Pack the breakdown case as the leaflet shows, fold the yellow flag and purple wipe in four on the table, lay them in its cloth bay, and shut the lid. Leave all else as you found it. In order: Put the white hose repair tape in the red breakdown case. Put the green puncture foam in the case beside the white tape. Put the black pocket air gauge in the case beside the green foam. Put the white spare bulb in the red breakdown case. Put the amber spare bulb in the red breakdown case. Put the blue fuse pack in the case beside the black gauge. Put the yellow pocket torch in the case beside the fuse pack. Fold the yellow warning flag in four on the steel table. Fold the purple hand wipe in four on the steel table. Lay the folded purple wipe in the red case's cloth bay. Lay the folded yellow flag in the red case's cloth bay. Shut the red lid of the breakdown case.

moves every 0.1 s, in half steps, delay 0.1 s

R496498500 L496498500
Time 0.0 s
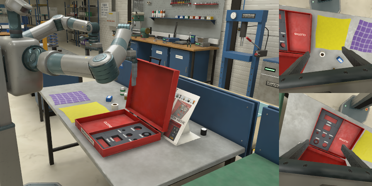C518 R485583565500600500426500567128e469546488 L428586664500600500425500567128e357514711

B500498501
B498492502
R498498499 B497484505
L500498496 B495476508
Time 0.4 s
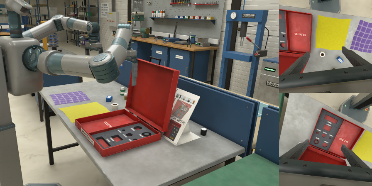C518 R486583565500600500425500567128e470547487 L428586663500600500425500566128e357514710

B494469510
B493462511
B492455513
B491450516
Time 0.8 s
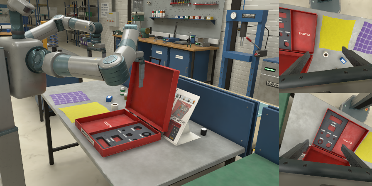C518 R496583558500600500423500564128e480547481 L435586654500600500423500564128e362514701

B490445517
B490442518
B489439519
B489437520
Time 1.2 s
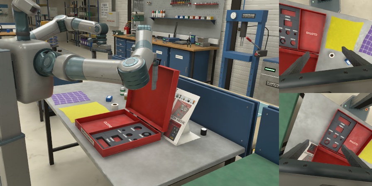C518 R512583548500600500420500560128e499547470 L446586641500600500420500560128e370514684

B488436520
B489437519
B489438519
B489440518
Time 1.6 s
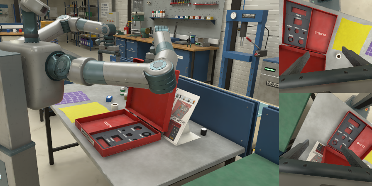C518 R531583537500600500417500555128e523547459 L459586626500600500417500555128e381514665

B489444518
B491448516
B492453514
B492459513
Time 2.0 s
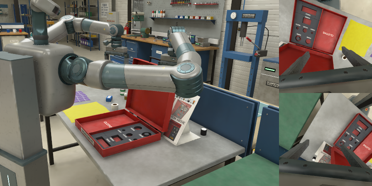C518 R547583528500600500414500551128e544546451 L472586614500600500414500551128e391514648

B493466511
B495473508
B497481506
B498489504
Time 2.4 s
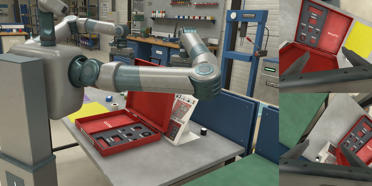C518 R557583524500600500413500549128e558546445 L479586607500600500412500548128e398514638

hold
hold
hold
hold
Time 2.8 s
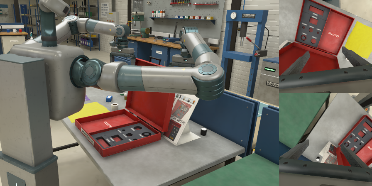C518 R558583524500600500412500548128e560546445 L480586607500600500412500548128e400514637

hold
hold
hold
hold
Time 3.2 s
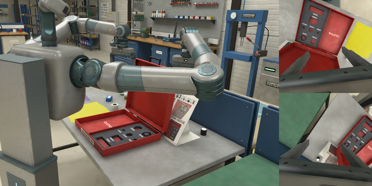C518 R559583523500600500412500548128e560547445 L480586606500600500412500548128e400514636

R520516506494526506483 L481526542504496498494
R545534511490552513467 L468556586507490497487
R565550517487574518500e513488529 L454580620509486496500
R572554521487580518483 L449586631509484496494
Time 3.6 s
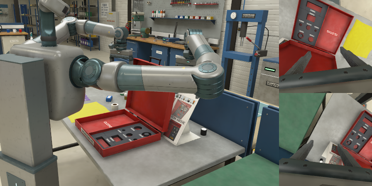C518 R563587524495600497422498562095e561545446 L477591614501600502411500545115e397516639

R572556521486584519500 L448586633510486495500
R571558523486586519492 L449586631510486495493
R564554526488582519500 L451586632512486496500e444550529
R559552534491582518500 L452586633512484496494
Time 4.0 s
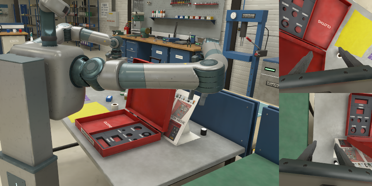C518 R575596529481598494459497591070e563543451 L469606636503600507407500537102e385525646

R553552543496582521500 L456586638512484496500
R548554551501582522500e514504542 L460588640512484496493
R545554561505582522500e513516536 L464590640512484496500
R541552566505582522500 L470592635512486496500
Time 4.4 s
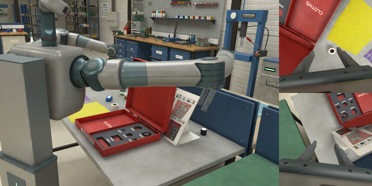C518 R584605536467594503505498600070e565542458 L463621660504599514404500529089e377534650

R540552568505582522500 L479596612509488496500
R542552569507580523500 L488596587507492497500
R545552571512580519500 L497596554
R550552574518582516500 L501588532504498498497
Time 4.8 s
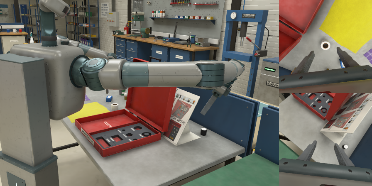C518 R591615547460589523550500587070e567545463 L459638678504598518403500522089e375545652

R554552576520582513500 L503560514504498498497
R555552574523582512500 L501530506503500499500
R550554574523582512500
R544558570521580511500
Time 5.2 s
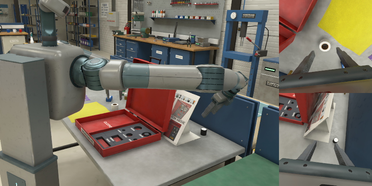C518 R601624560470582548584498555070e567549464 L460647681504598519402500522086e378552652

R532566562518564509500e501520513
R520572555513544506500e507516530
R508578543508524503500e511518550
R501578532
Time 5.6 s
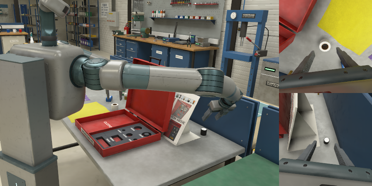C518 R606636570485576563597500523070e567552464 L460647681504598519402500522086e378553651

R496556518
R495530508 L497496498
hold
hold
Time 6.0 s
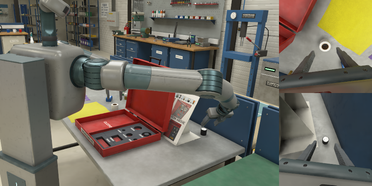C518 R607646574486575564598500520070e568555470 L460648681504598519402500522086e378553651

hold
hold
hold
R497496498
R495492497 L497498498
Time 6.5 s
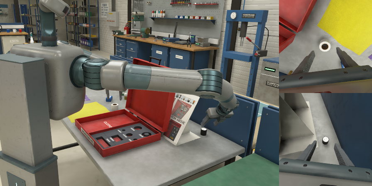C518 R606646574487575565598500520070e568555470 L460647681504598519402500522086e378553651

hold
hold
hold
hold
R494522525500500500496 L498520499500500500496
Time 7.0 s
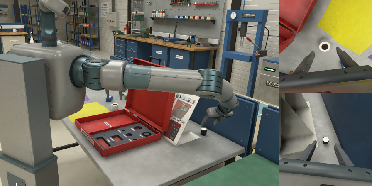C518 R606645573487575565598500520070e568555469 L460647681504598519402500522086e378553651

R491548549 L498540499
R487564563500500500496 L498556499500500500496
R488564561 L500556500
R488554549501500498496 L499552497500500500496
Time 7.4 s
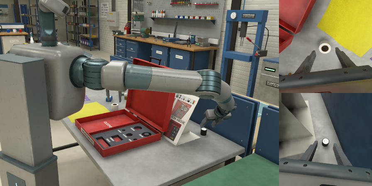C518 R605651579486575564598500520062e569558477 L460652681504598519402500522078e379556651

R489544540 L499542497
R491528525501502498496 L497528498501500498496
hold
R495502504500502500496 L497502501501500498497
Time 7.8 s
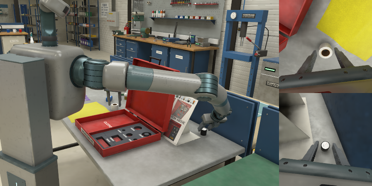C518 R604660587487575565598500520054e569563485 L460661681504598519402500522070e380561651

R496496500500500500500
R497496498500500500496 L497498498500500500496
R498496499
R498496499500500500496 L498498499500500500496
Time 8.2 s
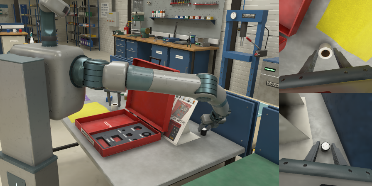C518 R604660588487575565598500520046e569563486 L460661681504598520402500522063e380561651

hold
R496496500500500500496 L498498499500500500496
hold
R498496499500500500496 L497498498500500500496
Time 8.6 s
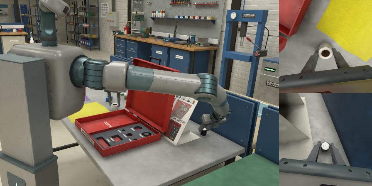C518 R604660588487575565598500520038e569564486 L460661681504598520402500522055e380561651

hold
R498498499500500500496 L497498498500500500496
hold
R496498500500500500496 L498498499500500500496
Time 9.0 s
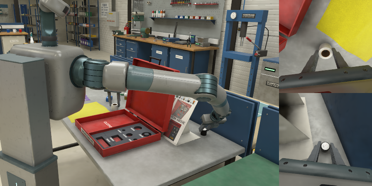C518 R604660588487575565598500520035e569564486 L460661681504598520402500522053e380561651

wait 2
R500472488 L497452501e499468502
R501448475 L497404498
R508426453 L500366488
R510420431 L504362467
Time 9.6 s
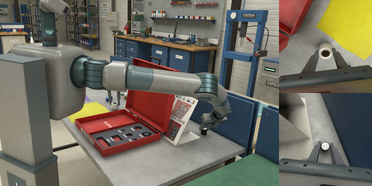C518 R604658586487575565598500520035e569562483 L461656681504598520402500522053e380557651

R512420416e494464423 L518386429498510499500
R514422410 L535416392500520500500
R512408420 L545454360500528500500
R510398435 L550478345500530500500
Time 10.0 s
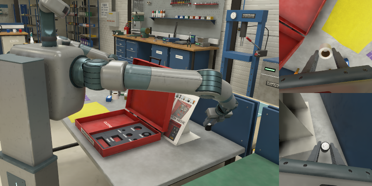C518 R607645574487575565598500520035e568555470 L463636672506598520403500526053e378545651

R504418460 L550492338497530501500e563482483
R501452479 L551496336497530501500e572488479
L551498336498530499500e582490474
L552500337500530500500
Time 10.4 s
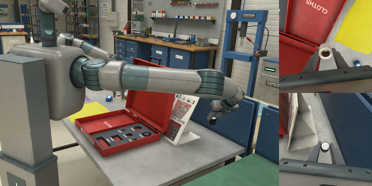C518 R608632565487575565598500520035e566552459 L472633645509598518409500542053e387541649

L552498334500530500500
L548496344500528500500
L533496386498520499500
L516498437
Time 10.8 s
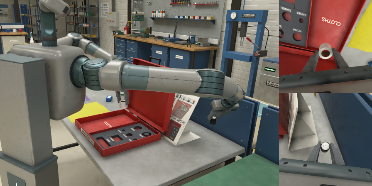C518 R609631566486575565598501520035e566552459 L482633619511598517418499557053e401539643

hold
R494496501
hold
hold
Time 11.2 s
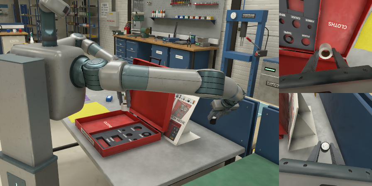C518 R609631566487575565598500520035e566552459 L484633611512598516421500561053e405540641

B500502497
B500507490
B501514480
B502521470
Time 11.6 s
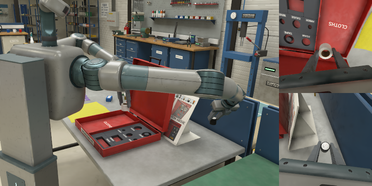C518 R609632563487575565598501519035e564552458 L485633610513598516421500562053e406540642

B503528460
B503535450
B504541442
B505546435
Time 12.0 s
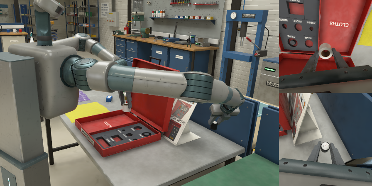C518 R605632546495575566600500507035e549552446 L487633607514598514429500570053e412540647

B506549429
B506552424
B507555420
B507556418
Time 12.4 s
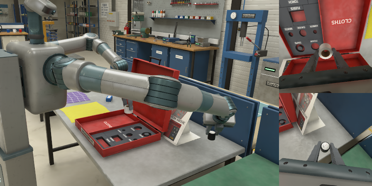C518 R593631516508575566599500487035e518552430 L490633600517598511445500583053e426540654

B508556418
R496496502498500499500 B507555420
B507554423
B506551427
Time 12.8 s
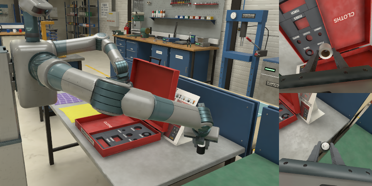C518 R572631485524575562593500463035e479552419 L492633591519598506467500594053e443540659

B505547432
B504542438
R498498499 B504537446
B503531455
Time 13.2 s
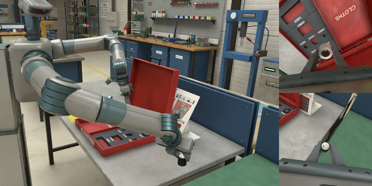C518 R548631463536575555584500445035e444552418 L492633583520598502487500599053e458540659

L499498502 B502525464
B502518474
B501510485
hold
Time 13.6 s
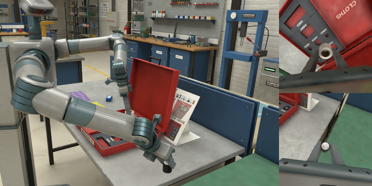C518 R534631453542575550577500436035e425552420 L492633579520598500498500600053e466540659

hold
hold
hold
hold
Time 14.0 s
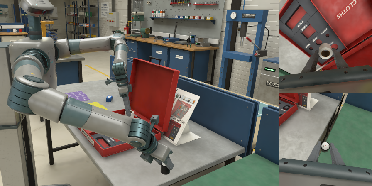C518 R533632452542575550576500435035e423552420 L492633578520598500499500600053e467540658

L546498491500498500500
L593504476500496500500
L624520467
L622540468501496498500
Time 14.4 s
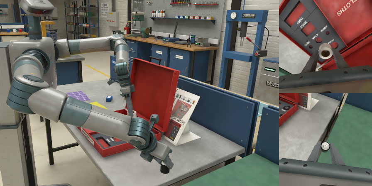C518 R533631453543575550576500435035e423552420 L498633577520598500498500600053e467541656

L593558476499496497500
L562568484
L533576492
L515576498
